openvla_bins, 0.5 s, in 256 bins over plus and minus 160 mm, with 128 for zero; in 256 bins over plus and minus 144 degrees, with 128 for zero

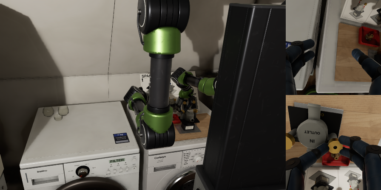R 244 94 1407, -10 92 38, -90 8 -43, 16, tips 0 -16 143, 12 17 146, -12 17 146. L 11 80 1295, -6 41 91, 95 -26 18, 67, tips 0 43 145, 12 -41 146, -12 -42 147. Base. Camera 772, 3 -92 -40

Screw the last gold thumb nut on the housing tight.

128 130 125 126 176 149 1 128 128 128 128 128 128 128 128 128 128 128 128 128 128 128 137 128 128 128 128 128 128 128 128 128 128 128 128
